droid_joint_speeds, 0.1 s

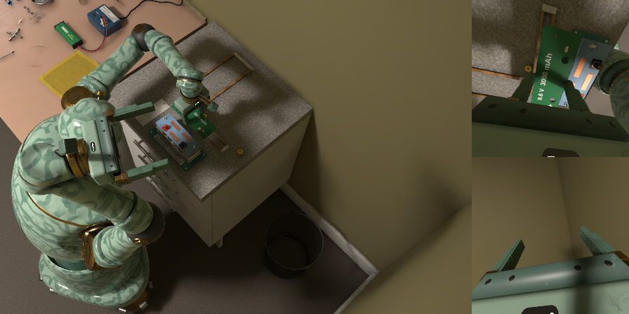R joints 169 11 -17 70 100 -165 -89, 349 -234 745, 99 3 10, 3 -100 -2, 110. L joints 117 44 -76 117 -126 132 -37, 490 179 104, 1 0 -100, -89 -46 -1, 59. Torso joints 125. Base. Camera 349 -674 1508, 15 42 -89, 96 -26 4

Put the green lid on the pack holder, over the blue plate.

[0.01, 0.01, -0.01, 0.00, 0.02, -0.01, 0.01, 0.00, -0.09, -0.08, 0.18, 0.43, 0.07, 0.06, 0.48, 0.55, 0.000, 0.000, 0.000, 0.00]
